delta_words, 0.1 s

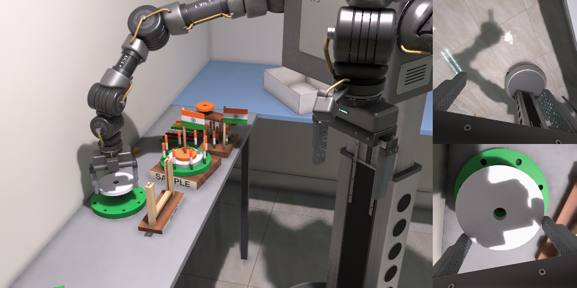R -314 830 1287, 1 100 0, 98 -1 22, 106. L 189 402 653, 0 100 0, -56 0 83, 110. Base. Camera 908, -1 47 88, 100 2 0

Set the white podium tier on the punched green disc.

R down 12 near 1 cw 1 tipleft 1 close 2 L right 0 B500500500
